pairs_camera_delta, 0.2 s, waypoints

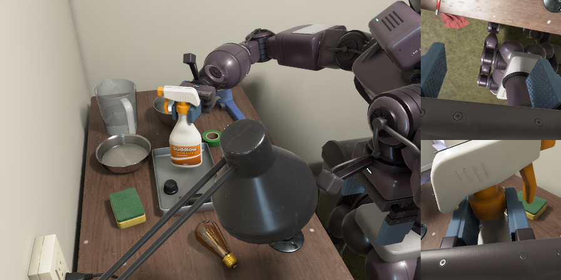R -64 -67 920, -33 56 -76, -94 -19 28, 32. L 247 108 584, 0 81 59, -21 -58 79, 94. Camera 681, 0 -81 -59

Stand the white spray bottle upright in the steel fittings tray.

R: position x=+0 y=+13 z=+16 rotation rx=-0.3 ry=+0.1 rz=+0.8 grip=-32 | L: position x=+0 y=+0 z=+0 rotation rx=-0.1 ry=+0.0 rz=+0.0
